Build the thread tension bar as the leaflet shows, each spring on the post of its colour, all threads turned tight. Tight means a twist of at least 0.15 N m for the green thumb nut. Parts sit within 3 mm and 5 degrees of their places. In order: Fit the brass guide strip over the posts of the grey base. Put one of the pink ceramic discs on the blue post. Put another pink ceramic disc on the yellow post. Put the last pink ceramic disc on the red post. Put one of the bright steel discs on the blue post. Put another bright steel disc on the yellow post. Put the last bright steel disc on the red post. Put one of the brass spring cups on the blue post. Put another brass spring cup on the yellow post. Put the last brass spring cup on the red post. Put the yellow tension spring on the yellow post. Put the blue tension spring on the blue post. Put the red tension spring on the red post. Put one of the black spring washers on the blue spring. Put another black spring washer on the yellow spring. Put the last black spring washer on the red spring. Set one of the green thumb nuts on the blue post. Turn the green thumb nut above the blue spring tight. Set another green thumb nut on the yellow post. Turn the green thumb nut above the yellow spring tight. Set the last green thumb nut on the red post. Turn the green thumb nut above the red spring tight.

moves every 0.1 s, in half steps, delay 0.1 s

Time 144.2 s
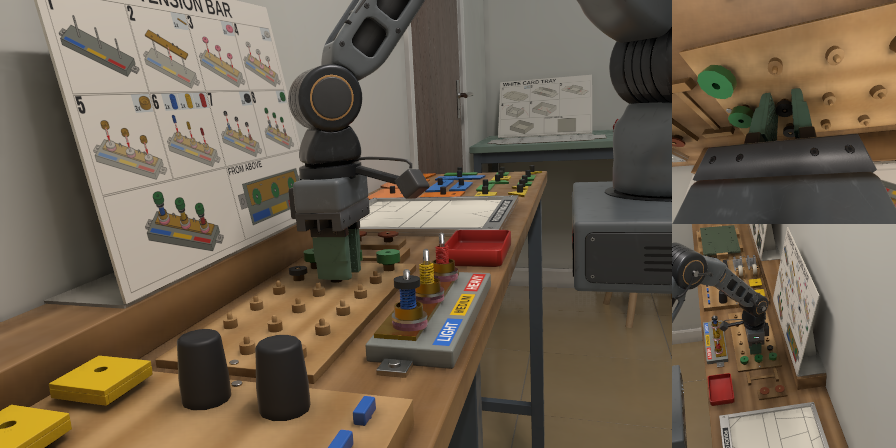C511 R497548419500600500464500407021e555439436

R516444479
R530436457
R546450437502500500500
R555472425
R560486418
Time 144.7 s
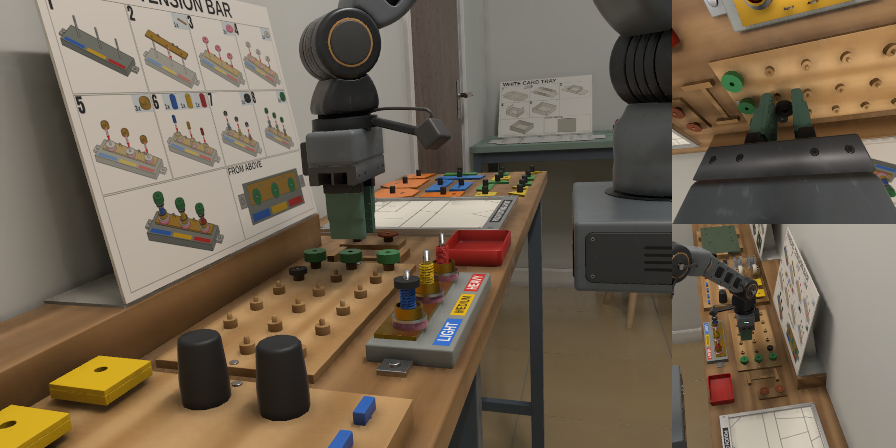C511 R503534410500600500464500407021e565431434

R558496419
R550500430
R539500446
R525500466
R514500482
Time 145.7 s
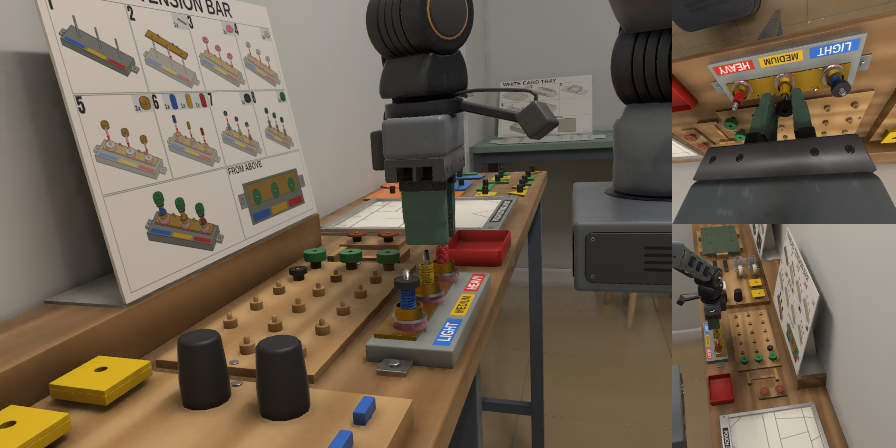C511 R520532388500600500464500407021e573429426

R500522500
R500522500
R500516502
R500512500
R500506500
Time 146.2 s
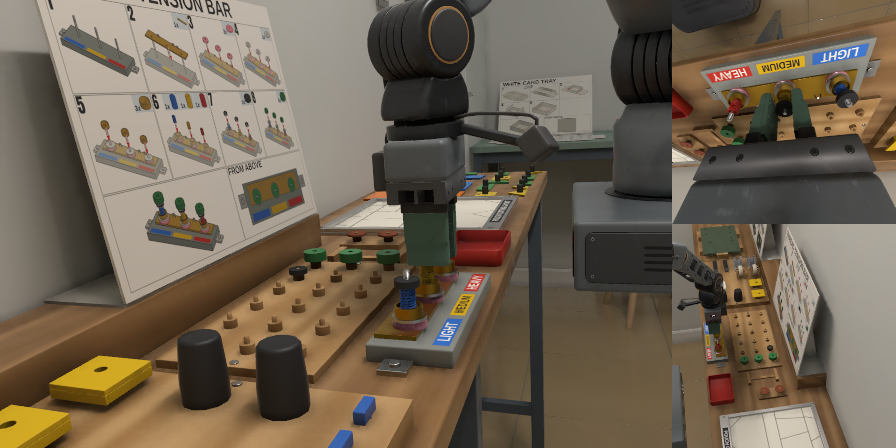C511 R520538388500600500464500407021e571431425

hold
hold
R500500500500500500510
R500500500500500500509
hold
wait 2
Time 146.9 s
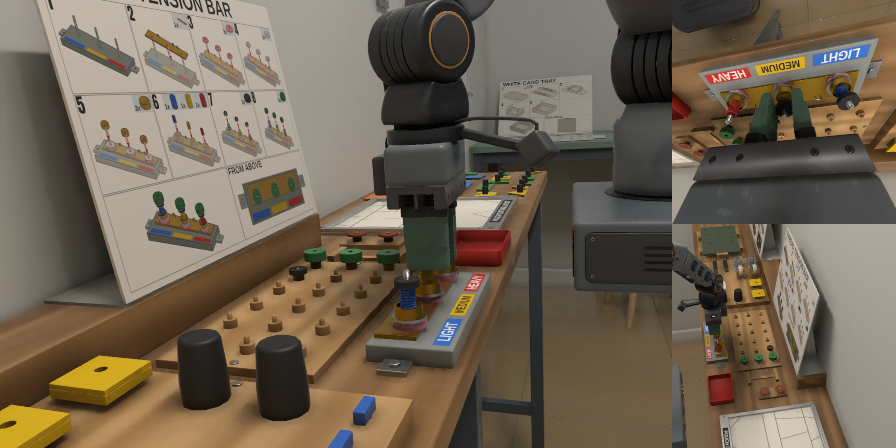C511 R520538388500600500464500407023e570431424

hold
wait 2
R500484500
R497472504
R482476519
R464488538
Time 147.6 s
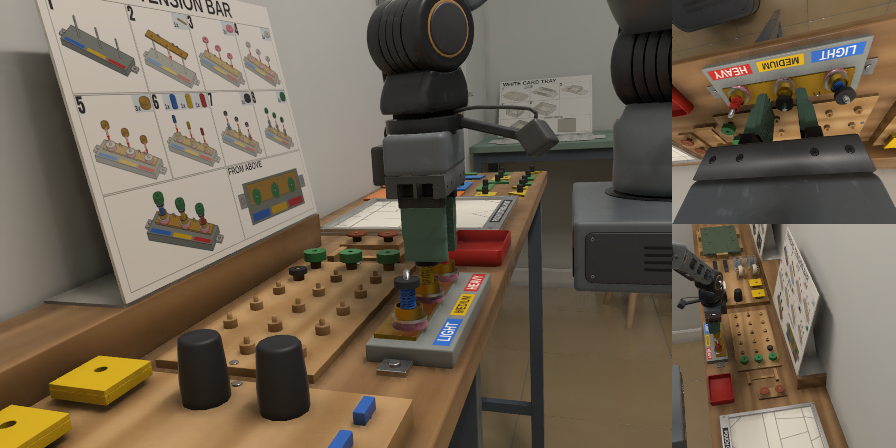C511 R520535388500600500464500407030e572430425

R447502555
R436512567
R431518573
R431520575
R431520575
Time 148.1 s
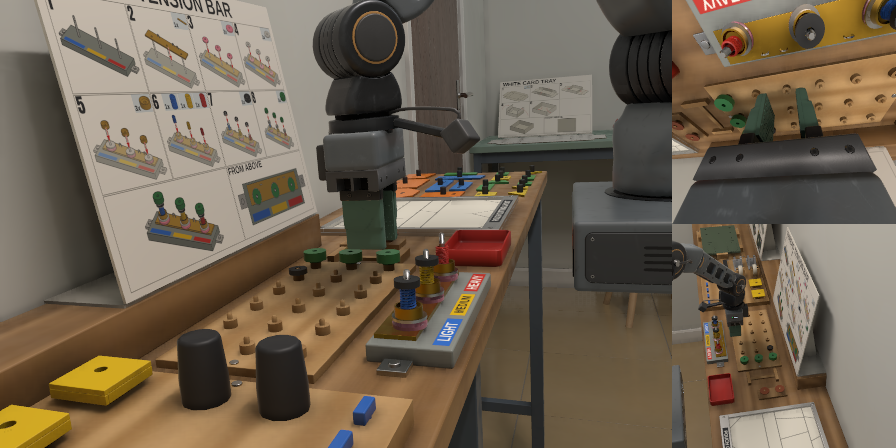C511 R505536404500600500464500407030e564433431

R431520573
R442516560
R457512545
R474508528
R485504515
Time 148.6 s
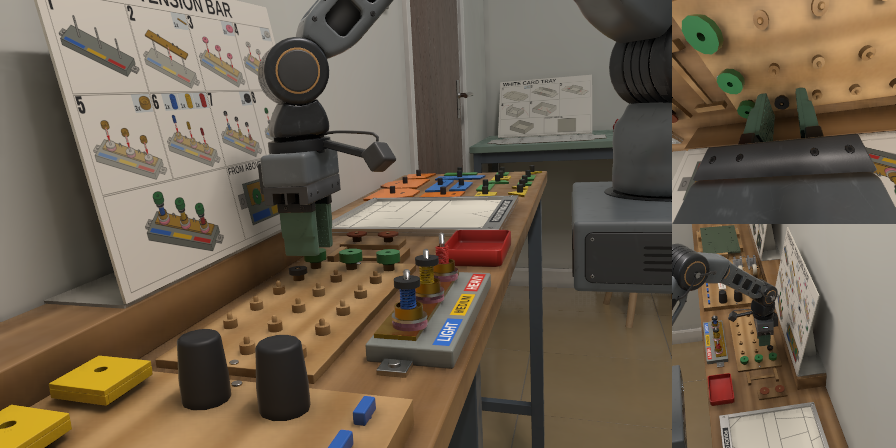C511 R488540421500600500464500407030e553440438

hold
R500500502
R500500500
hold
R500502500
R500510500
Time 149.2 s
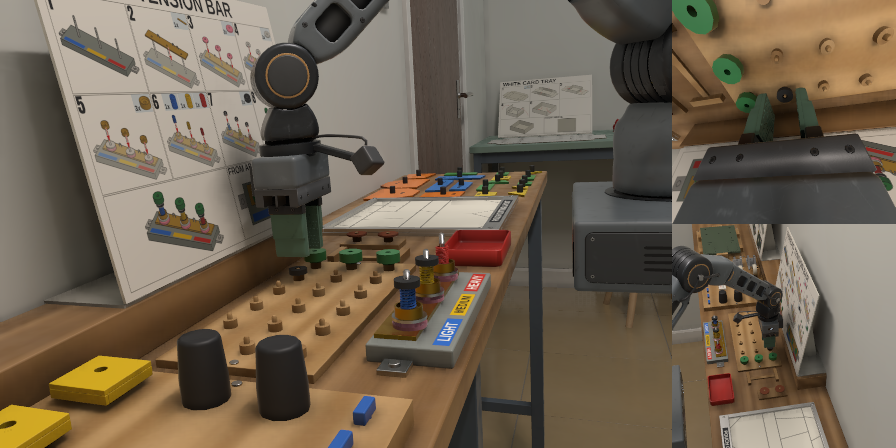C511 R486541423500600500464500407030e552441438

R500520500
R500526500
R500526500
R500518500
R500510500
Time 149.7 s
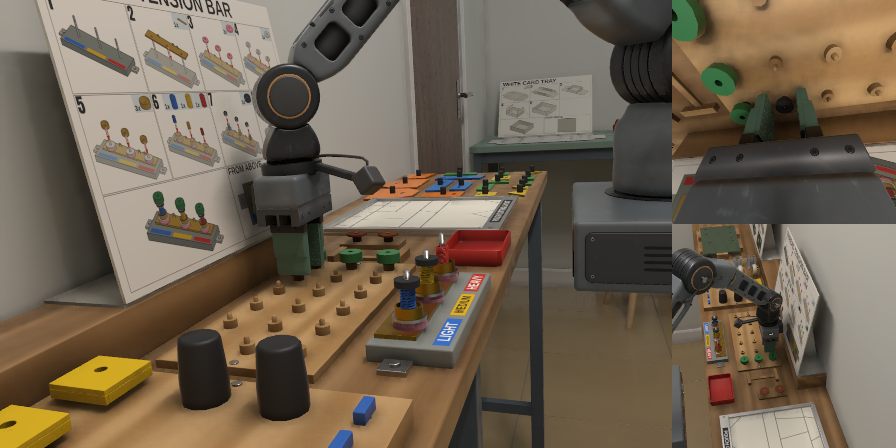C511 R486547423500600500464500407030e550444438

hold
hold
R500500500498500500484
hold
R500500502500500500500
